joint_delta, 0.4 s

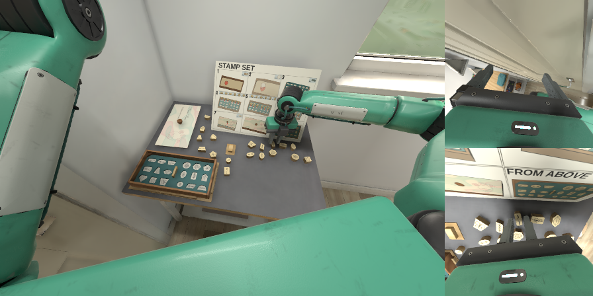R joints 83 63 -97 112 -97 80 -120, 519 -335 37, 0 0 -100, -18 -98 0, 22. L joints 115 -16 3 84 -141 -112 -75, 237 294 767, -38 76 -52, 68 -15 -72, 110. Torso joints 561. Base. Head -12 52. Camera 128 -18 565, 60 -13 -79, -21 -98 0

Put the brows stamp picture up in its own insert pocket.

R484497495496483482503487 B500500500
